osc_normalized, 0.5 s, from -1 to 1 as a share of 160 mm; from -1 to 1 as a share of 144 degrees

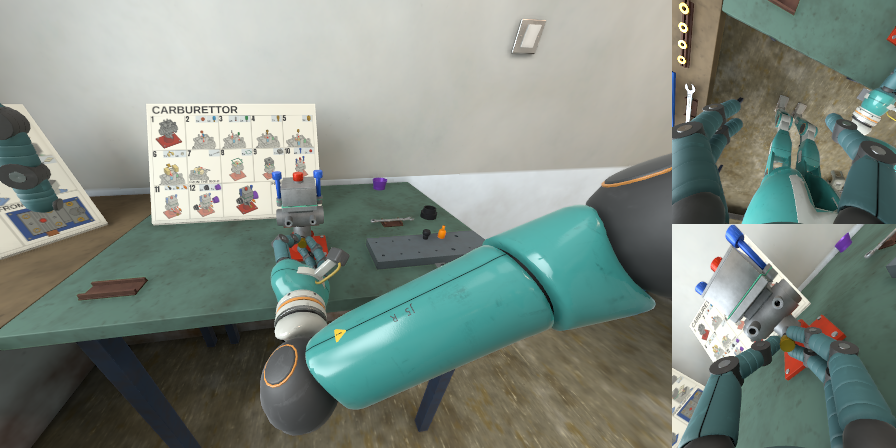R 546 -1 54, 100 -1 -2, -2 -72 -69, 5, tips 0 -11 145, 12 11 146, -12 11 146. L 370 239 221, 0 -1 -100, 35 -94 1, 95, tips 0 56 146, 12 -55 147, -12 -56 147. Base. Head -9 29. Camera 198 -14 282, 87 -13 -48, -15 -99 0

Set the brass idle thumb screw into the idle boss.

[0.000, -0.010, 0.001, 0.234, 0.018, -0.010, 1.00, 0.000, 0.000, 0.000, 0.000, 0.000, 0.000, 0.000, 0.000, 0.000, 0.000, 0.000, 0.000, 0.000, 0.000, 0.000, -0.50, 0.000, 0.000, 0.000, 0.000, 0.000, 0.000, 0.000, 0.000, 0.000, 0.000, 0.000, 0.000, 0.000, 0.000]
